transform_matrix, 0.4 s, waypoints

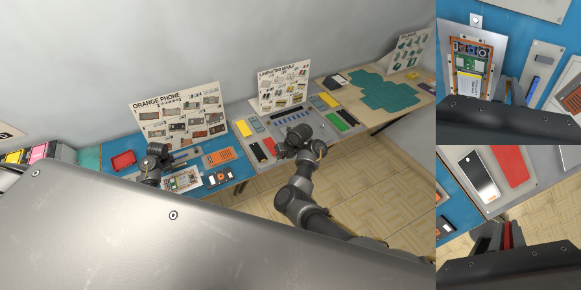R 533 -211 140, 0 0 -100, 36 -93 0, 16. L 358 363 43, 0 0 -100, 80 61 0, 12. Base. Camera 117 18 841, 49 13 -86, 26 -97 0
right matrix: 0.933 0.359 0.002 0.533 0.359 -0.933 0.000 -0.211 0.002 0.001 -1.000 0.140; gripper: 0.016
left matrix: -0.606 0.795 -0.003 0.358 0.795 0.606 -0.002 0.363 0.001 -0.004 -1.000 0.043; gripper: 0.012
base: 0.000 0.000 0.000

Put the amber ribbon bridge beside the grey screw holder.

right matrix: 0.933 0.359 0.002 0.532 0.359 -0.933 0.000 -0.211 0.002 0.001 -1.000 0.141; gripper: 0.000
left matrix: -0.606 0.795 0.000 0.364 0.795 0.606 0.000 0.369 0.000 0.000 -1.000 0.014; gripper: 0.009
